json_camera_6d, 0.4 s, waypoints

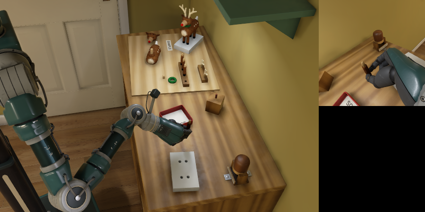R 100 86 1200, 56 6 83, 69 51 -51, 0, tips 16 36 124, 16 58 125, 6 45 63, -10 42 56, -22 42 51. Base. Camera 1028, 0 -69 -72
{"arm": {"position": [0.100, 0.086, 1.200], "rotation": [0.458, -0.855, -0.243, 0.693, 0.515, -0.505], "gripper": 0.000, "thumb": [0.016, 0.036, 0.124], "index": [0.016, 0.058, 0.125], "middle": [0.006, 0.045, 0.063], "ring": [-0.010, 0.042, 0.056], "little": [-0.022, 0.042, 0.051]}, "base": [0.000, 0.000, 0.000]}

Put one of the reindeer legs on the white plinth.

{"arm": {"position": [0.095, 0.152, 1.150], "rotation": [0.489, -0.830, -0.267, 0.642, 0.550, -0.535], "gripper": 0.000, "thumb": [0.016, 0.047, 0.121], "index": [0.018, 0.048, 0.122], "middle": [0.006, 0.044, 0.063], "ring": [-0.010, 0.042, 0.056], "little": [-0.021, 0.041, 0.052]}, "base": [0.000, 0.000, 0.000]}
